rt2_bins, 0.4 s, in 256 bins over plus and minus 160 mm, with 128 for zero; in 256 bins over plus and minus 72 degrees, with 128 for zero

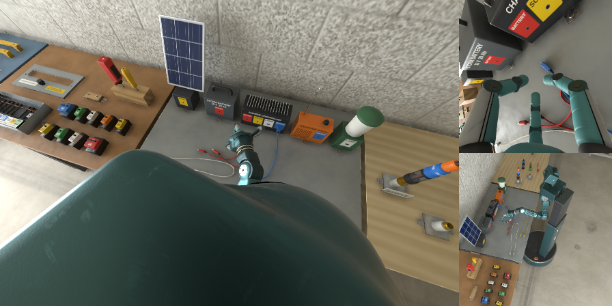R 393 277 70, 42 54 -73, -45 -57 -68, 31, tips 0 -23 153, 21 12 153, -21 12 153. Base. Head 41 64. Camera 76 41 720, 33 29 -90, 66 -75 0

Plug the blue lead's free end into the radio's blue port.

0 149 132 109 128 128 127 212 128 128 128 127 128 128 129 128 128 128 128 128 128 128
